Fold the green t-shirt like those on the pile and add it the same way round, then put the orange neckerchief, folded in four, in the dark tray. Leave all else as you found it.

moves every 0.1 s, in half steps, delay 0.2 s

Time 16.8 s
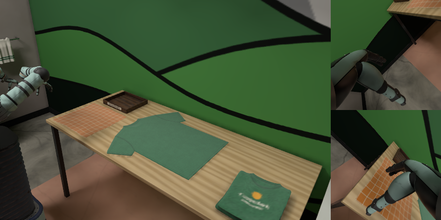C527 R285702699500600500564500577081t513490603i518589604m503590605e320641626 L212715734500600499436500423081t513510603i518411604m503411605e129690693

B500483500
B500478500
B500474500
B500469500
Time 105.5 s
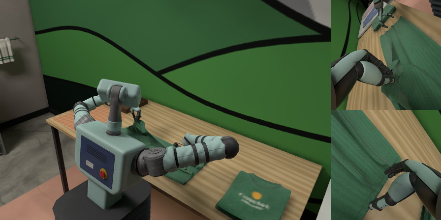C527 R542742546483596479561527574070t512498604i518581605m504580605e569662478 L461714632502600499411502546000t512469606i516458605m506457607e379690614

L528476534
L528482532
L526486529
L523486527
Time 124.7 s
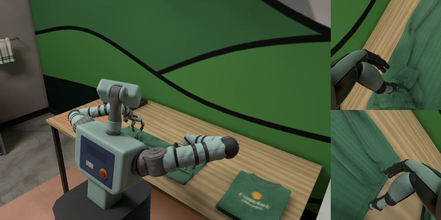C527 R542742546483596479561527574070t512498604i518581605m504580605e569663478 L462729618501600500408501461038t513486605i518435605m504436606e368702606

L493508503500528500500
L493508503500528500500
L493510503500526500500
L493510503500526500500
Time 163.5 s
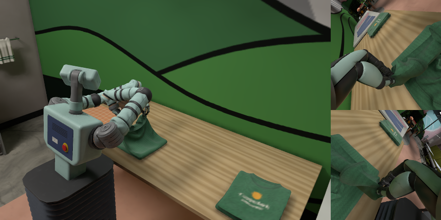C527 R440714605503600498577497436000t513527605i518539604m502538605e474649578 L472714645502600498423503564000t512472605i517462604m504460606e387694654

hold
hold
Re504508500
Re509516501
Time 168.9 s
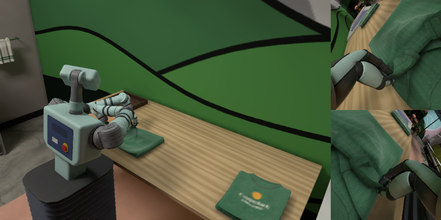C527 R418747623503600498577497436020t513522604i518555606m503555605e448686590 L450746663502600498423503564020t513477604i517446606m503443607e365713656

R497496499t500498500i499502499e497510497 L496496501i500497500
R497496499i500499500e496506500
R497498499e496506500 L497496499
R497496499e496504500 L497494499
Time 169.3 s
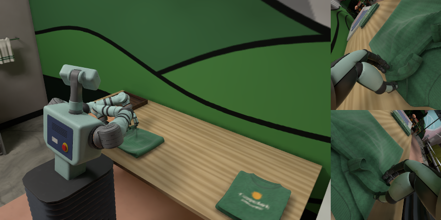C527 R417747624503600498577497436034t513516604i517563605m504563605e447687590 L449746663502600498423503564035t513484604i518437605m503437605e365713656

R499484498 L499482498
R500470496 L499470498
R502462495 L500462496
R502462495 L502460493
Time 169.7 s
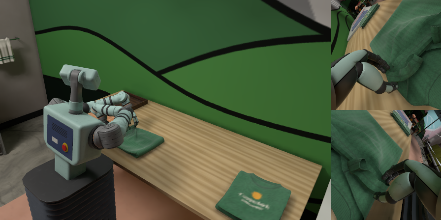C527 R417745624503600498577497436034t513516604i518562606m504563605e447686590 L449744664502600498423503564035t513484604i518437605m503437605e365712656

R506468493 L506468493
R509474490 L510478492
R516480485 L516484485
R522482481e528478495 L522484481
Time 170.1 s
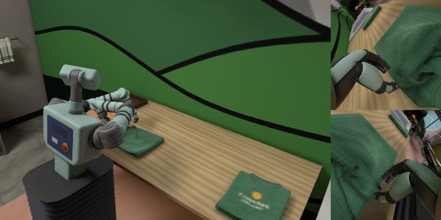C527 R418737623503600499577497436034t513516604i518562606m504563605e450679590 L450736663502600498423503564035t513484604i518437605m503437605e366708658

R529484474e535476495 L531484475
R535484467e546480491 L539486468
R542486464e553480486 L545490466
R547488460e555476481 L548490462
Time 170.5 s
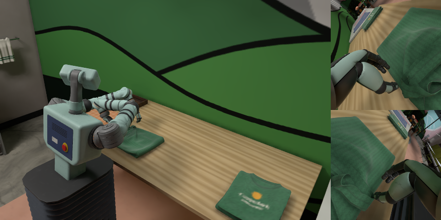C527 R423735619502600499577497437034t513516604i518562606m504563605e456676589 L455734659502600498423503564035t513484604i518437605m503437605e370707657

R546492459498500501500e550476480 L549492460
R547494460e548476479 L549494460
R543496462e545476478 L545494466
R536496467e536480482 L540496470
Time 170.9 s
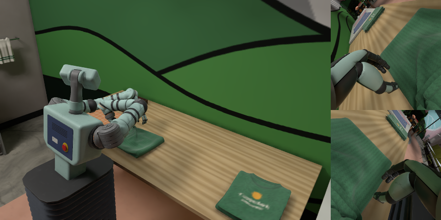C527 R433733611502600499577498437034t513516604i518562606m504563605e468671586 L466733651502600498423502564035t513484604i518437605m503437605e379705654

R524496478 L524496480
L507496491
hold
hold
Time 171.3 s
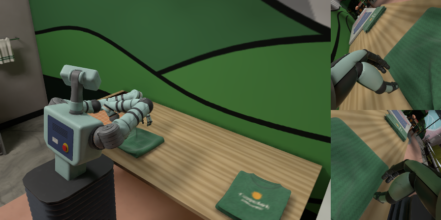C527 R440733605502600498577498437034t513516604i518562606m504563605e476667581 L474733646502600498423502564035t513484604i518437605m503437605e386704651

L499496498
hold
B500497500
B500487501
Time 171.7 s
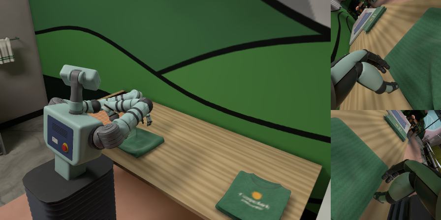C527 R440733605502600498577497437034t513516604i518562606m504563605e476667582 L473733646502600498423503564035t513484604i518437605m503437605e386704651

B500472502
B499461502
B499460502
B499468501
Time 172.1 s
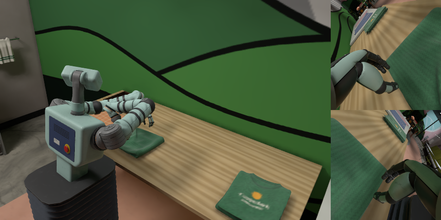C527 R445733601503600498578497437034t513516604i518562606m504563605e481667578 L479733641502600498423503563035t513484604i518437605m503437605e391704647

B500482501
hold
hold
L493496503499500498500
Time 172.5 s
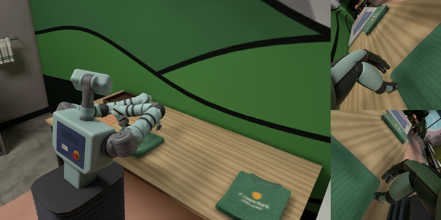C527 R456733591501600499578498437034t513516604i518562606m504563605e491667569 L489733632501600499422502563035t513484604i518437605m503437605e401705638

hold
hold
hold
hold
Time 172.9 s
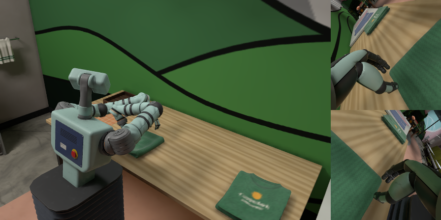C527 R454733593502600498578497437034t513516604i518562606m504563605e491667570 L487733634502600498422503563035t513484604i518437605m503437605e400705638

hold
R506498493501500502500i500499500 L506498493501500502500t500499500m500501500
R518498486503500503500t500506499i500495499m500498499 L518498485503500503500t500493499i500504499m500502499
R525500482503500503500t500502500i500498500m500498500 L524500478503500503500t500497500i500502500m500502500
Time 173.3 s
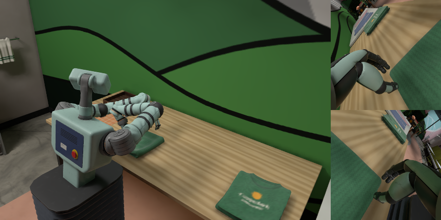C527 R455733593502600498578497437034t513516604i518562606m504563605e491667569 L488733634502600498422503563035t513484604i518437605m503437605e400705638

R527502481504500505500t500506499i500495499 L526502477504500505500t500494499i500504499m500502499
R525504482504500505500t501513497i500491498m500495499 L526504477504500505500t501488498i500508499m500505499
R522506481504502505500t500501500i500499500m499500500 L524508480504500505500t500502500i500500501m500501500
R521510481504502505500t500495501i500505501m500500501 L523510482507500506500t500505501i500497501m500499501
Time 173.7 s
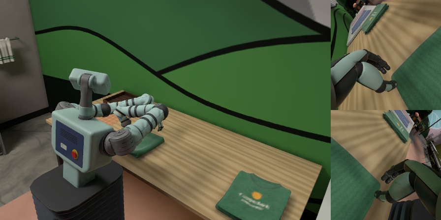C527 R460733589499600501578502437025t513521604i518557605m504561605e497668566 L493734630499600501422499563026t513479604i518441605m503440605e406703636

R519512484504500505500 L521512481507500506500
R516514485503500503500 L515514483
R513514489i500501500 L512518487503500501500
R509518490 L508520488
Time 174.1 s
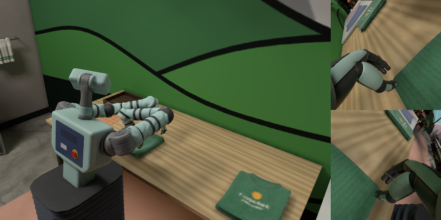C527 R465736586495600505577507437028t513520604i518560605m504560606e504670561 L498737626494600504423493563028t513481604i518440605m503440605e412701631

R506522493 L505522492
R504520494 L504522494
R504516494 L502518495
R501508497 L500508496
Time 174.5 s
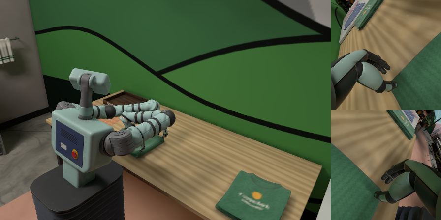C527 R467742584495600505577507437029t513519604i518560605m504560606e507674559 L501743624494600505423492563029t513481604i518440605m503440605e415703628

R499502498501500502500
hold
hold
hold
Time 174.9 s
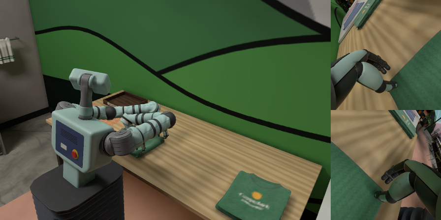C527 R467743584494600505577508437029t513519604i518560605m504560606e507675558 L501744624494600505423492563029t513481604i518440605m503440605e415703627

hold
L496496500
hold
R497496499
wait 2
R501500497 L499500498
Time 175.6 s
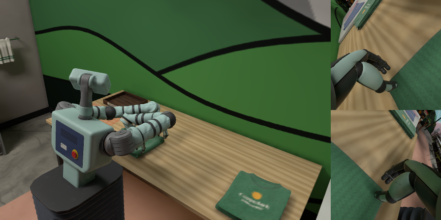C527 R467743584494600505577508437029t513519604i518560605m504560606e507675558 L501744624494600505423492563029t513481604i518440605m503440605e415703627

R503504497501500502500 L500502496501500502500
R502508495503500503500 L500504496501500504500
R502510495e508518493 L500506496503500503500
R503510497503500501500 L500508496503500503500
R500510496503500503500 L500510496503500503500
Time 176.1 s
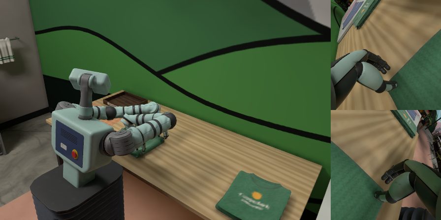C527 R468745583492600506577510437029t513519604i518560605m504560606e509678557 L501746624492600506423490563029t513481604i518440605m503440605e416703626

R500512496504500505500 L500510496503500503500
R501512497 L499510496503500503500
R499512498501500502500 L497510499
R497512499 L497510499
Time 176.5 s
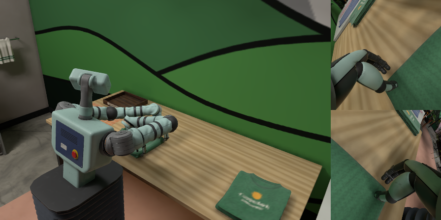C527 R468748583490599508577513437029t513519604i518560605m504560606e510680555 L502748623490599508423487563029t513481604i518440605m503440605e418703625

R497512499 L497510499
R499512498 L497510499
R499512498 L497510499
R498510501 L497508497
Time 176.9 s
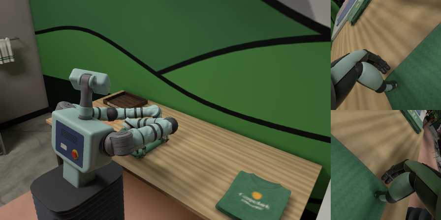C527 R469752583489599509577514437029t513519604i518560605m504560606e510683555 L502752623489599509423486563029t513481604i518440605m503440605e418704623

R498508501 L496506500
R497506499 L496506500
Rt500500501
hold
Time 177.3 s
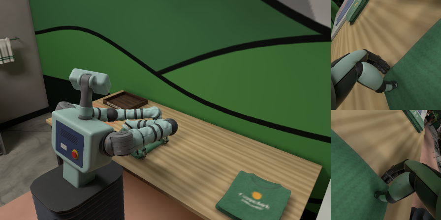C527 R469754583489599509577514437029t513519604i518560605m504560606e510684555 L502754623489599509423486563029t513481604i518440605m503440605e418705623

hold
hold
Rt500503500i500497500m500496499 Lt500497500i500503500m500503500
Rt500506500i500495500m500494500 Lt500495500i500506500m500505500
Ri500495500 Lt500495500m500505500
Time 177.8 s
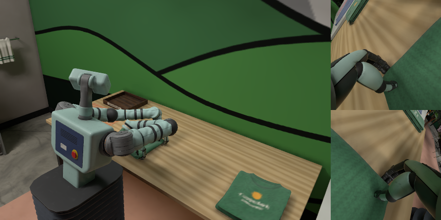C527 R468754583489599509577514437028t513519605i518560605m504560606e510684555 L502754623489599509423486563029t513481604i518440605m503440605e419705623

Rt500506500i500495500m500495500 Lt500495500i500506500m500506500
Rt500504499i500495500m500494499 Lt500495500i500506500m500506500
Rt500501499i500495500m500494499 Lt500494500i500506500m500506500
Ri500494500m500495500 Lt500499500i500507500m500506500
